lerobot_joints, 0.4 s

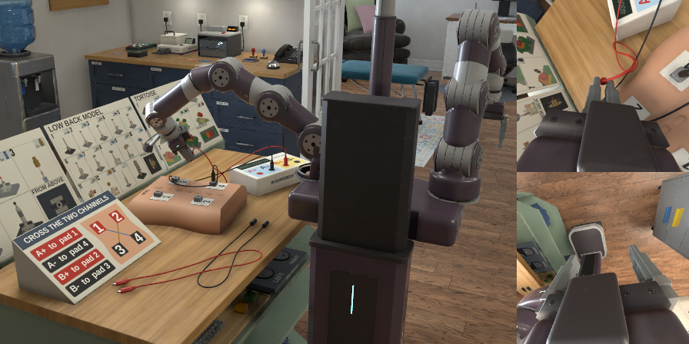R joints 8 6 -7 127 0 55 -8, 344 -227 1054, 0 0 -100, 0 -100 0, 94. L joints 94 55 -4 77 -139 -70 12, 163 674 940, 62 -12 -77, -65 -63 -43, 12. Torso joints 665. Base. Camera -1510 -311 1600, 86 37 -35, 40 -92 0
{"right_j1.pos": 8.0, "right_j2.pos": 5.7, "right_j3.pos": -7.1, "right_j4.pos": 126.9, "right_j5.pos": 0.0, "right_j6.pos": 54.6, "right_j7.pos": -8.1, "right_grip.pos": 100, "left_j1.pos": 94.0, "left_j2.pos": 55.3, "left_j3.pos": -4.3, "left_j4.pos": 76.6, "left_j5.pos": -139.2, "left_j6.pos": -70.0, "left_j7.pos": 12.3, "left_grip.pos": 13, "t1.pos": 665.5, "forward.pos": 0.0, "left.pos": 0.0, "turn_left.pos": 0.0}

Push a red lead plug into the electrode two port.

{"right_j1.pos": 8.0, "right_j2.pos": 5.7, "right_j3.pos": -7.1, "right_j4.pos": 126.9, "right_j5.pos": 0.0, "right_j6.pos": 54.5, "right_j7.pos": -8.1, "right_grip.pos": 100, "left_j1.pos": 98.7, "left_j2.pos": 54.9, "left_j3.pos": -5.4, "left_j4.pos": 75.2, "left_j5.pos": -143.0, "left_j6.pos": -72.3, "left_j7.pos": 38.1, "left_grip.pos": 0, "t1.pos": 665.5, "forward.pos": 0.1, "left.pos": 0.1, "turn_left.pos": 0.0}
